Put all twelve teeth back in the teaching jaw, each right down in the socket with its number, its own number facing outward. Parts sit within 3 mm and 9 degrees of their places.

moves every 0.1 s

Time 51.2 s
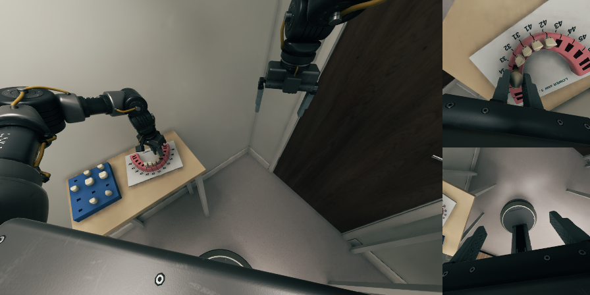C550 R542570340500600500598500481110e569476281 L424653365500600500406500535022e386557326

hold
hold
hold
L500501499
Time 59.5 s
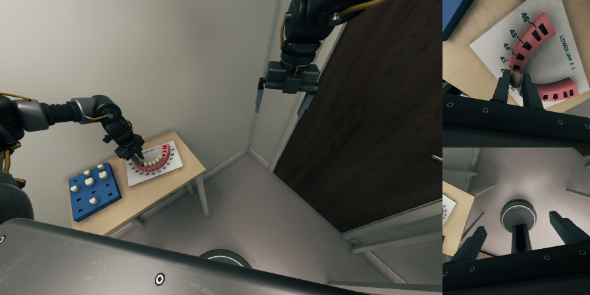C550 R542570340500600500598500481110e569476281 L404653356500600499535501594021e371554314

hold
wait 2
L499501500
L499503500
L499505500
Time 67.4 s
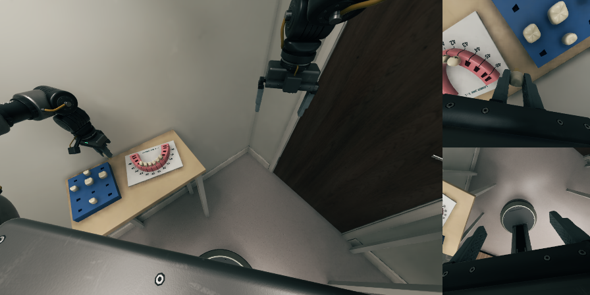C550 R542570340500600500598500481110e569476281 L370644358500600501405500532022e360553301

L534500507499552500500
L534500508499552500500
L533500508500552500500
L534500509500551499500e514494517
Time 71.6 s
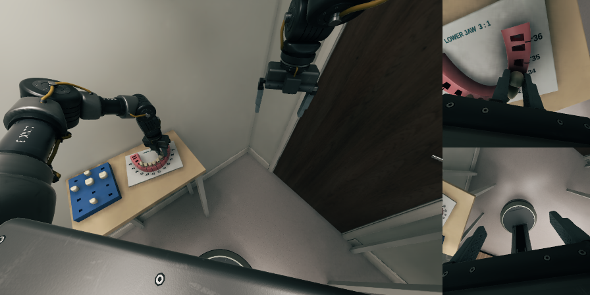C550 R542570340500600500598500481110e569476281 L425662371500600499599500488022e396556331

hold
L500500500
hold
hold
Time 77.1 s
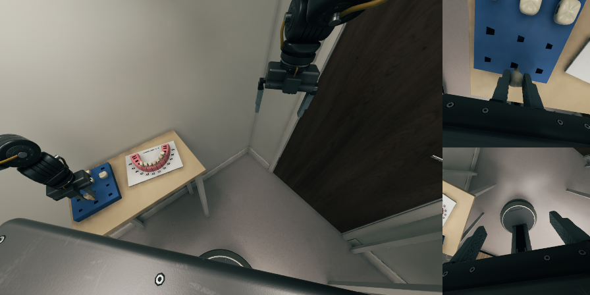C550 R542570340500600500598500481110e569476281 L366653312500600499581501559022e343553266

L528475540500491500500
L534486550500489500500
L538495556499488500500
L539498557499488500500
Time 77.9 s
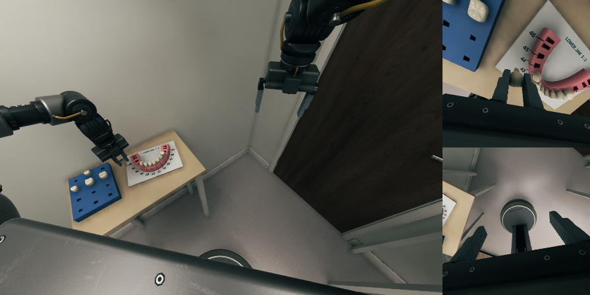C550 R542570340500600500598500481110e569476281 L392645350500600499560501580022e362551305

L520515529501493500500
L512518517
L504517506500499500500
L500514501
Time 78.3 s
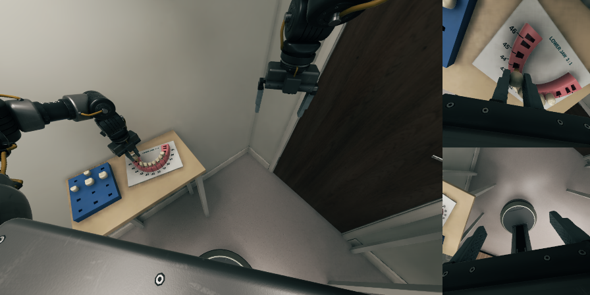C550 R542570340500600500598500481110e569476281 L398651358500600499555501583022e369554313

hold
L500503499
hold
hold
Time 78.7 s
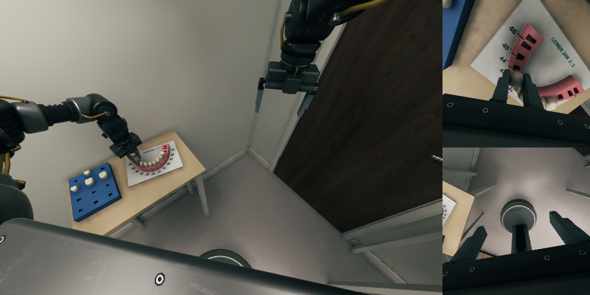C550 R542570340500600500598500481110e569476281 L398653358500600499555501583022e370555313

hold
L500500500
L499502500
L500504500
L500505500
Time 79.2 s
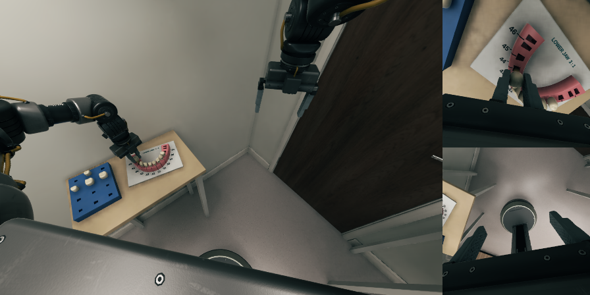C550 R542570340500600500598500481110e569476281 L398654358500600499555501583022e370556313

L500505501
L500506500
L500507500
L500507499
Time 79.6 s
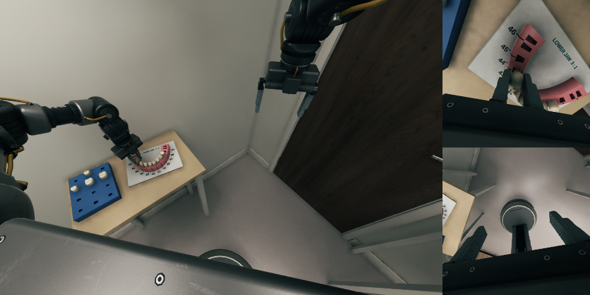C550 R542570340500600500598500481110e569476281 L398656359500600499555501583022e371557314

L500506500
L500506500
L500506500
L500506500
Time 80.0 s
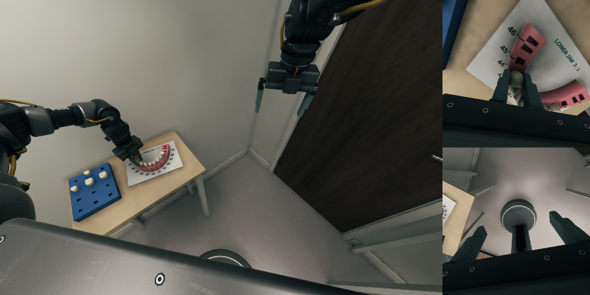C550 R542570340500600500598500481110e569476281 L398658359500600499555501583022e371558314

L500506500
L500506500
L500506499
L500505500
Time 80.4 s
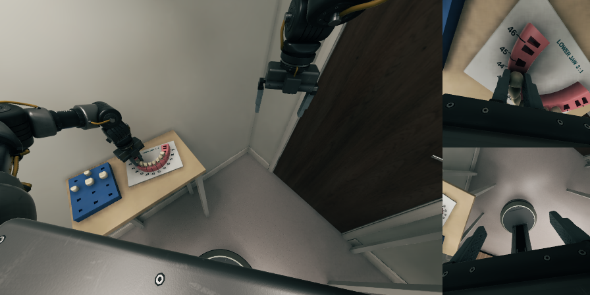C550 R542570340500600500598500481110e569476281 L398661359500600499555501583022e372560314

hold
hold
L500500500
hold
hold
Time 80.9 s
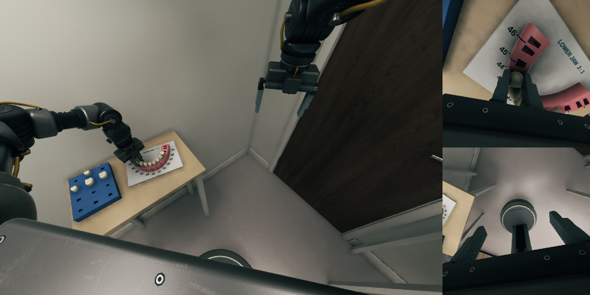C550 R542570340500600500598500481110e569476281 L398662358500600499555501583022e372560314

hold
hold
L500500500500500500510
hold
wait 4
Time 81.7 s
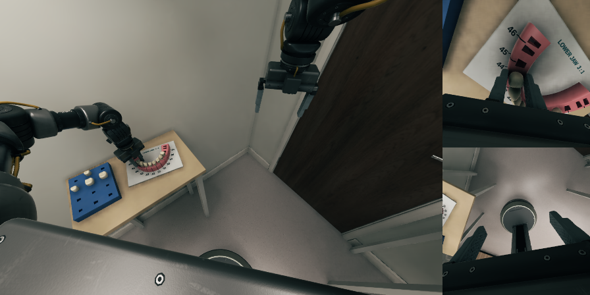C550 R542570340500600500598500481110e569476281 L398662358500600499555501583032e372560314

hold
hold
L500497500
L500490500
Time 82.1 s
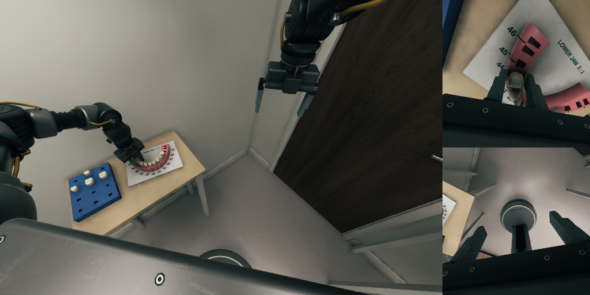C550 R542570340500600500598500481110e569476281 L398662358500600499555501583032e372560314

L500482499
L499475498
L492475495500501500509
L482480490500503500500
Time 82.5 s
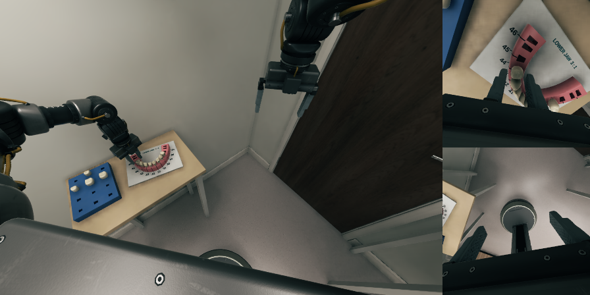C550 R542570340500600500598500481110e569476281 L397654358500600499556500583032e369556312

L469488482500506500500
L456494475500508500500
L447498471500509500500
L444500469500509500500
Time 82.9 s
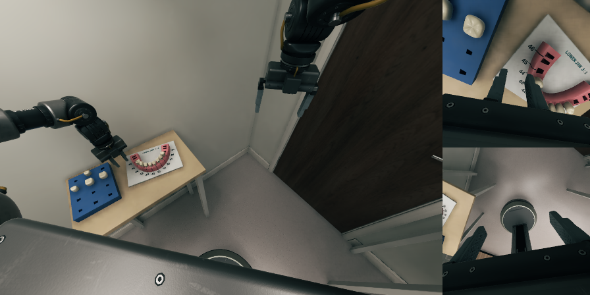C550 R542570340500600500598500481110e569476281 L382650350500600500563500578032e359554301

L444500468499510500500
L445500468499510500500
L444500468500510500500
L444501469500509500500
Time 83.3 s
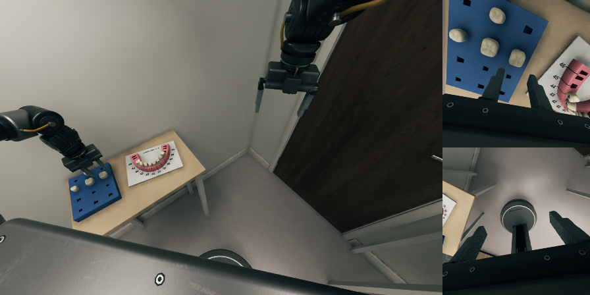C550 R542570340500600500598500481110e569476281 L361650338500600499572500569041e350553286

L445503469500509501500
L449506471500509501500
L457508476500508500500
L469508483500505500500
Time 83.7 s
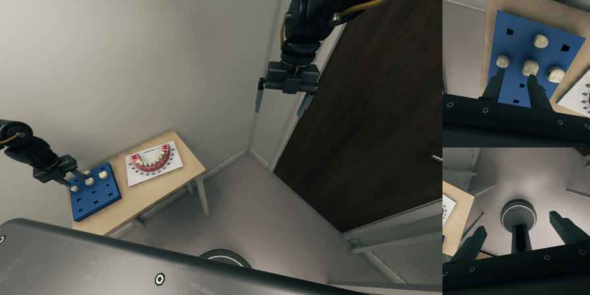C550 R542570340500600500598500481110e569476281 L343652329500600499579501561041e346553276

L482506490500503500500
hold
hold
hold
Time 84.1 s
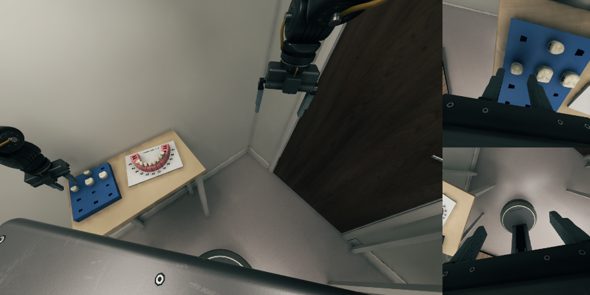C550 R542570340500600500598500481110e569476281 L337654325500600499582501558041e346554274

L500500500
hold
L500504500
L501511500
L501518500
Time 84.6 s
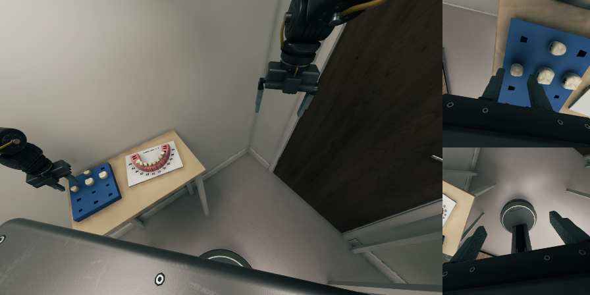C550 R542570340500600500598500481110e569476281 L337657325500600499581501558041e346554275

L500522500
L500521500
L500516500
L501509500500500500480
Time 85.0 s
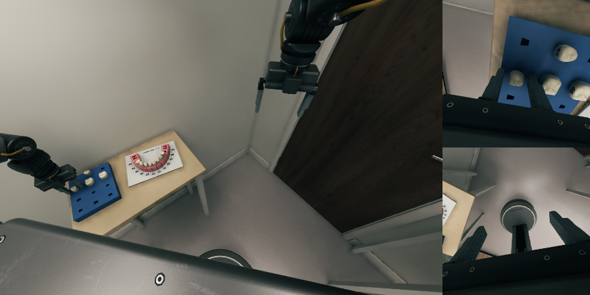C550 R542570340500600500598500481110e569476281 L337664325500600499581501558041e347556278

hold
hold
L500500500
L500496500
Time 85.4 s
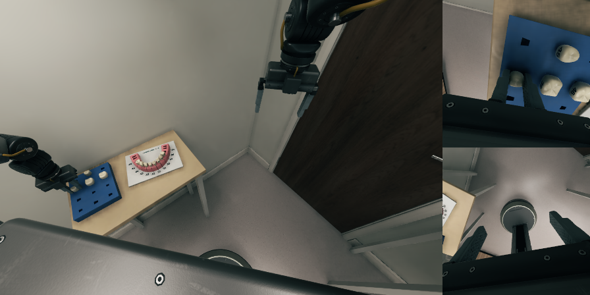C550 R542570340500600500598500481110e569476281 L337664325500600499581501558024e347556279

L500489500
L501478501501500500497
L503468501500498500500
L509461504500493500500
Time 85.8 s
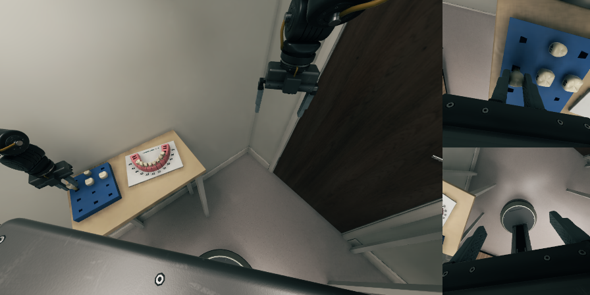C550 R542570340500600500598500481110e569476281 L337656326500600499580501559024e346554275

L520461511500483500500
L534467521500472500500
L549480529499460500500e507495524
L558490535499452500500e512496536
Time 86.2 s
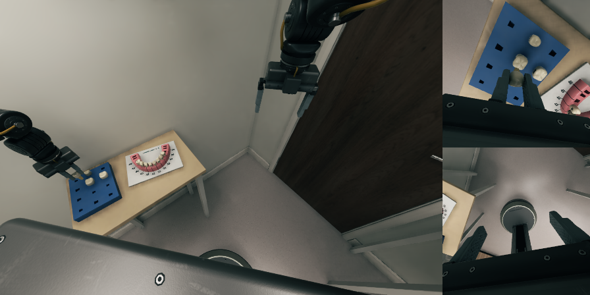C550 R542570340500600500598500481110e569476281 L351645334500600499552501586024e347552277

L563497538500448500500e516497544
L563499538500447500500
L564500537500446500500
L563500537500446499500
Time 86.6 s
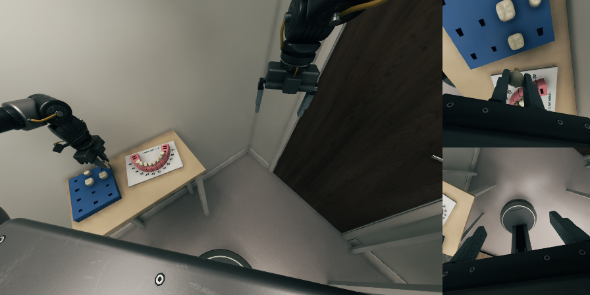C550 R542570340500600500598500481110e569476281 L375644347500600500486500599024e354552293

L564500537500446499500
L563500537500447500500
L563500537500447500500e540503548
L563500538500447500500e545498546
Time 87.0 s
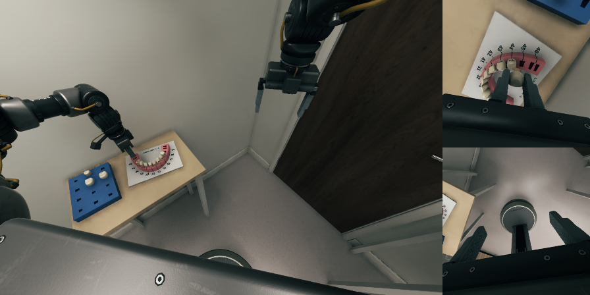C550 R542570340500600500598500481110e569476281 L396645359501600500432501573024e368554311

L562499537500447500500e549496545
L560501535500449500500e551498541
L553505532501454500500e547505533
L541511525501464500500e539510524
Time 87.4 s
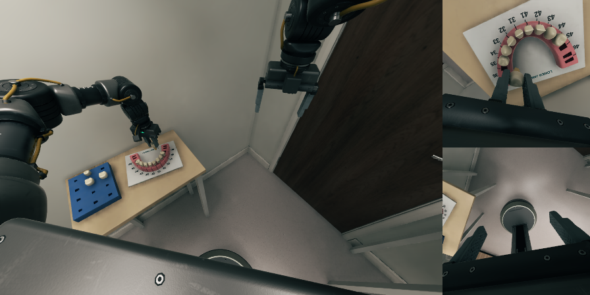C550 R542570340500600500598500481110e569476281 L418645373500600500401500517024e386553326

L526517515501477500500e527513515
L513519507500488499500
L504516502
L500511501
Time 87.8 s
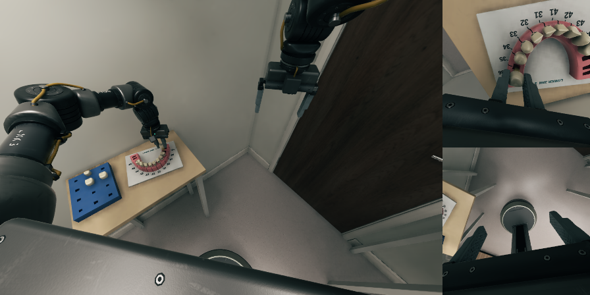C550 R542570340500600500598500481110e569476281 L425652377501600500400501494024e394558330

hold
hold
hold
hold
L500500499
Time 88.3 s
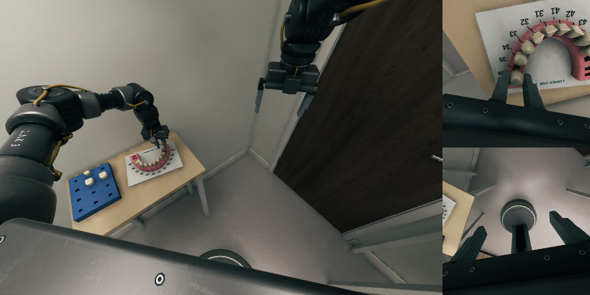C550 R542570340500600500598500481110e569476281 L425653377501600501400501495024e394559330

L500501499
L501503500
L501504500
L501505500
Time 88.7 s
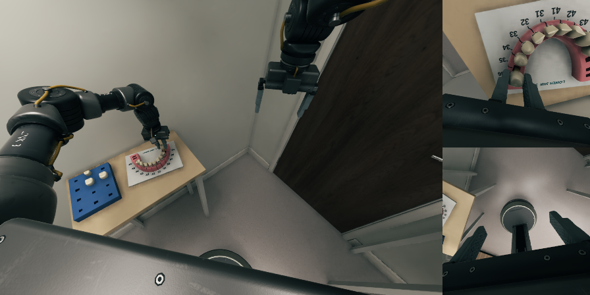C550 R542570340500600500598500481110e569476281 L426654377501600501400501495024e395560330

L500506500
L500507500
L500507500
L500506499
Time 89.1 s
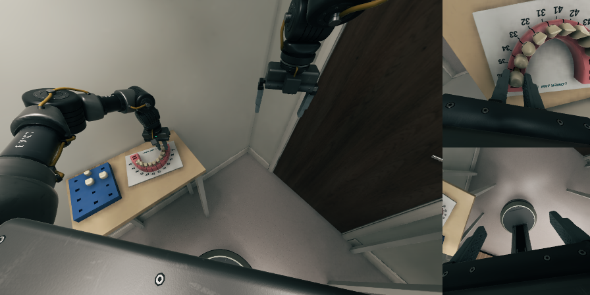C550 R542570340500600500598500481110e569476281 L426656377501600500400501495024e395561330

L500506500
L500506500
L500506500
L500506499
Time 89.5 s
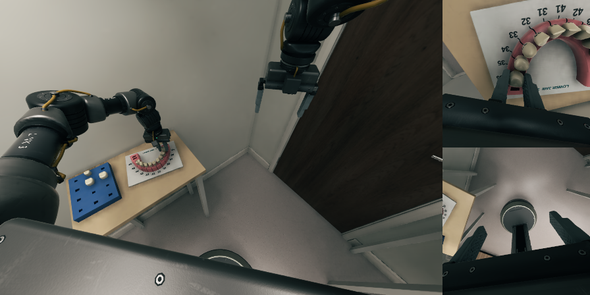C550 R542570340500600500598500481110e569476281 L426659377501600501400501495024e396563330

L500507499
L500507500
L500506500
hold
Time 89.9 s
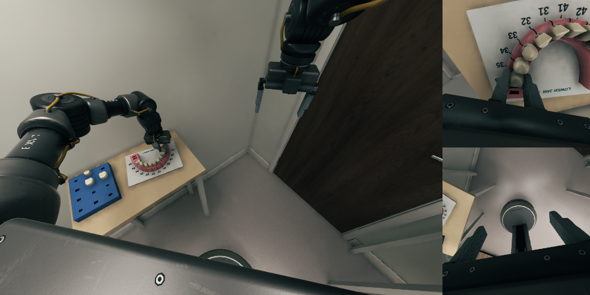C550 R542570340500600500598500481110e569476281 L425661377501600501400501495024e397564330

L500501500
hold
hold
L500501500500500501510
hold
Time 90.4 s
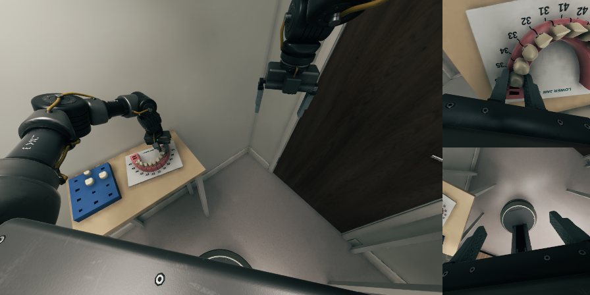C550 R542570340500600500598500481110e569476281 L425662377501600501400501495033e397565331

hold
hold
L500496500
L500490500
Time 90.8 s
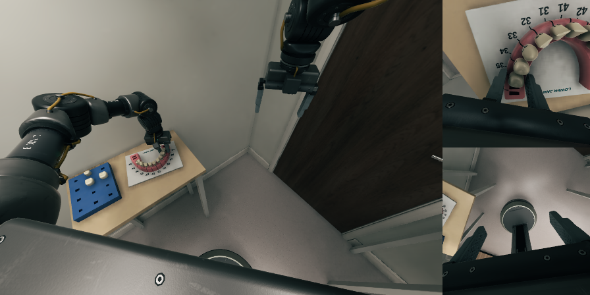C550 R542570340500600500598500481110e569476281 L425662377500600500400500495034e397564331

L499481500
L498474499500499500500
L490474495500497500507
L478480491500495500500
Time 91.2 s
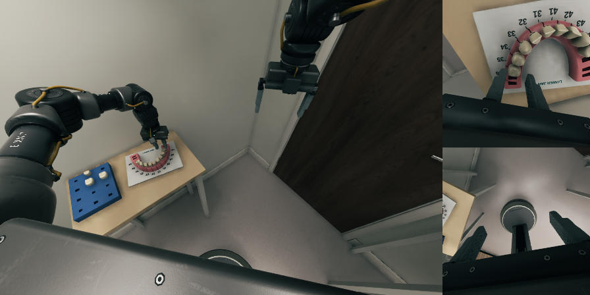C550 R542570340500600500598500481110e569476281 L424653377500600501400500493034e393560330

L461489484500493500500
L447495480500490500500
L437498476500488499500e454495468
L434500474500488499500e455495464
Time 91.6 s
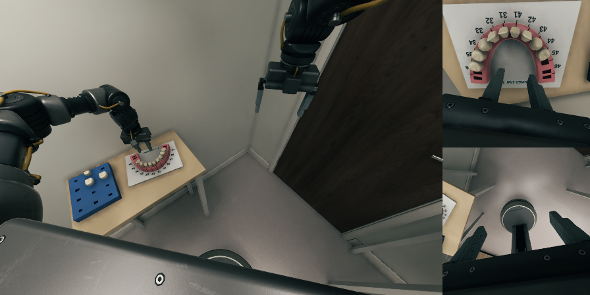C550 R542570340500600500598500481110e569476281 L403651369501600501402501480041e379558321

L434500473500488500500e459494463
L433500473500487500500
L433499474500487500500
L432500474499487500500
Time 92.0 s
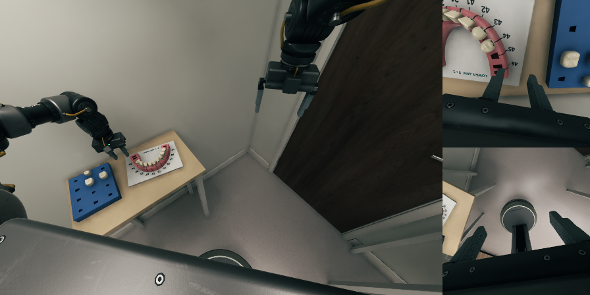C550 R542570340500600500598500481110e569476281 L378650359501600501407501464041e364556307

L433500474500487500500
L434501474500487500500
L436503474500488501500
L440507476500489501500
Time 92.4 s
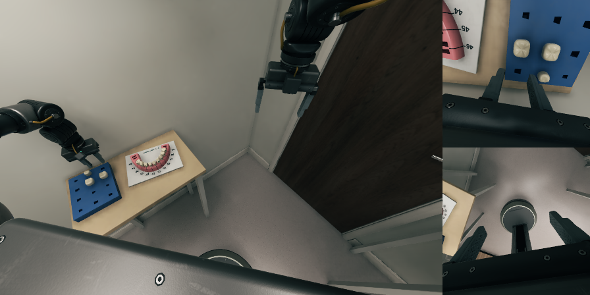C550 R542570340500600500598500481110e569476281 L356651351501600501413501451041e356556295

L451508481500491501500
L465508486500493500500
L480505493500496500500
L492503497
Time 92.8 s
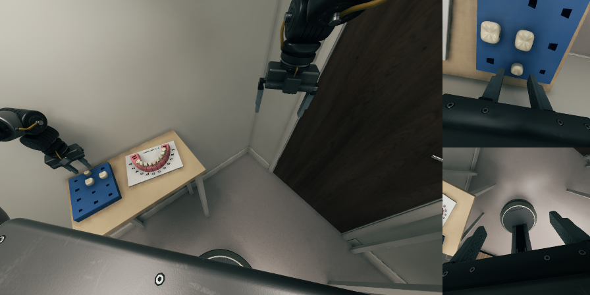C550 R542570340500600500598500481110e569476281 L341654345501600501418501442041e353557291

hold
hold
hold
hold
L500508500
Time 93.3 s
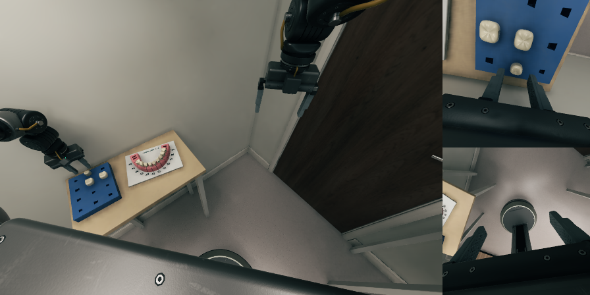C550 R542570340500600500598500481110e569476281 L340654345500600501418501442041e353557291

L500516500
L500523500
L500523500e506507507
L500518500
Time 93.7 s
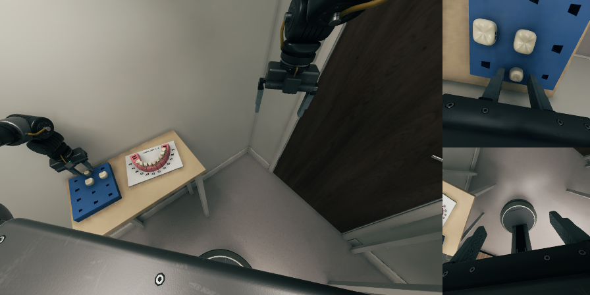C550 R542570340500600500598500481110e569476281 L340660345500600501418501442041e355560294

L501511500500500500480
L500505500
hold
hold
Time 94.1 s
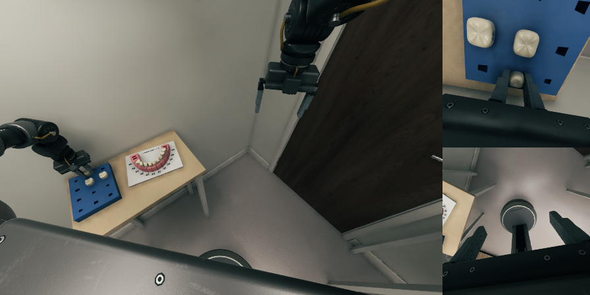C550 R542571340500600500598500481110e569476281 L340665345500600501418501442024e356562295

L501498500
L500492500
L500483500
L502472500
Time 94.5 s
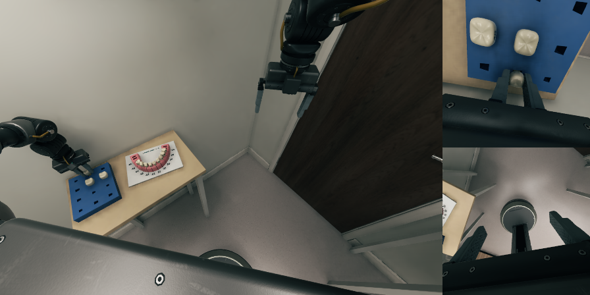C550 R542571340500600500598500481110e569476281 L341662345500600501418501442024e355560294

L505463501500499500500
L516460504500498500500
L528463509500497500500
L544474514500496500500
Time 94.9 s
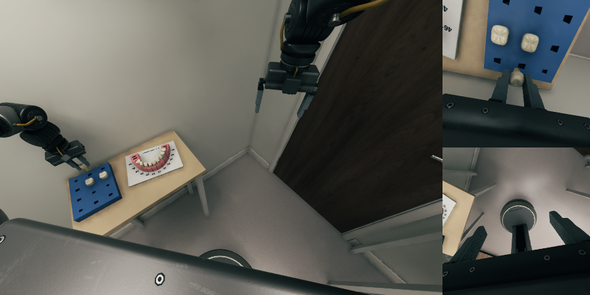C550 R542571340500600500598500481110e569476281 L344650346500600501419501441024e353555291

L555485519500495500500
L561495521499494500500
L564499522499494500500e518499529
L563500520499493500500
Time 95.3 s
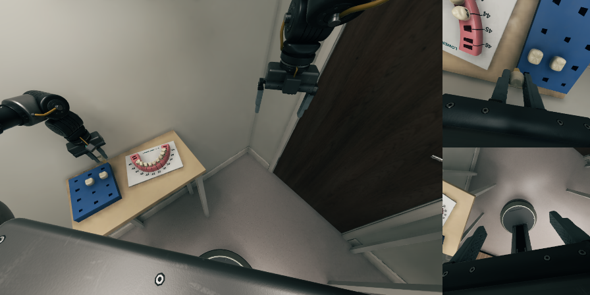C550 R542571340500600500598500481110e569476281 L367645354500600501424500435024e357554298

L562500520500494500500
L557504518500494500500
L547509515500495499500
L532515511
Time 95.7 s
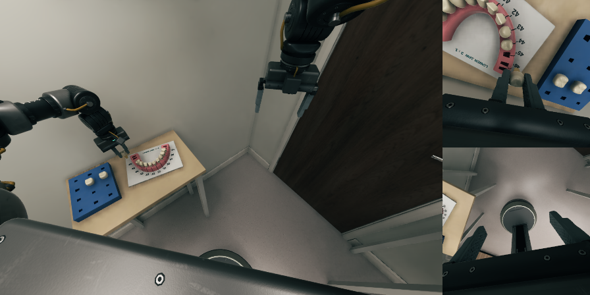C550 R542570340500600500598500481110e569476281 L389646361500600501429500429024e366556309

L518519506
L507518502501499500500
L502514500
L500507500
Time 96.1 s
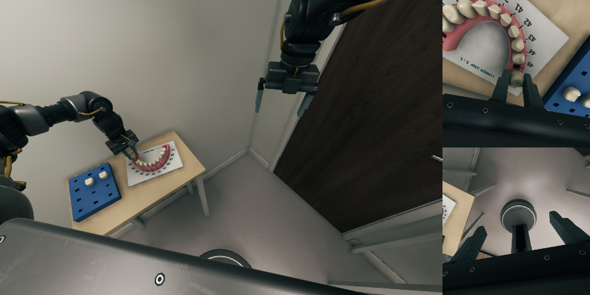C550 R542570340500600500598500481110e569476281 L394652362500600501431501428024e369559312

hold
L500500500
hold
hold
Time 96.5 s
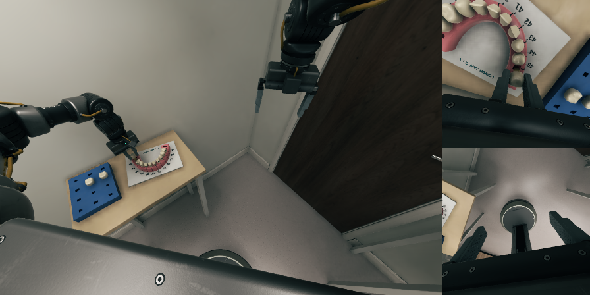C550 R542570340500600500598500481110e569476281 L393653362500600501431501428024e369560312

L500500499
L500502499
L501504499
L501505500
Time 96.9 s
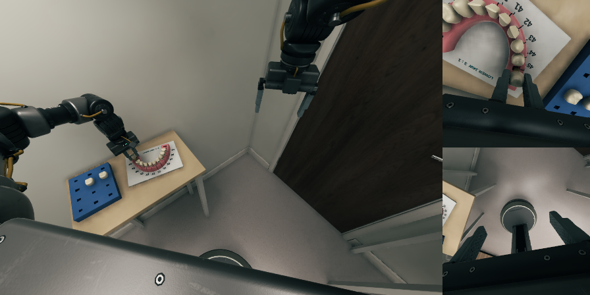C550 R542570340500600500598500481110e569476281 L394654362500600501431501428024e369560312

L501506500
L500506500
L500506499
L500506499
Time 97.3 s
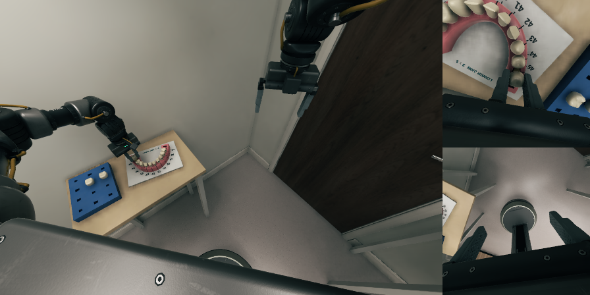C550 R542570340500600500598500481110e569476281 L394657362500600501431501428024e369561312

L500506500
L500506500
L500506500
L500507500
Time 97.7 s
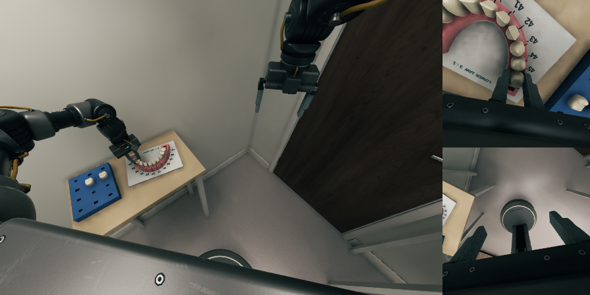C550 R542570340500600500598500481110e569476281 L393659362500600501431501428024e370562312

L500507500
L501506500
L501506500
L500505500
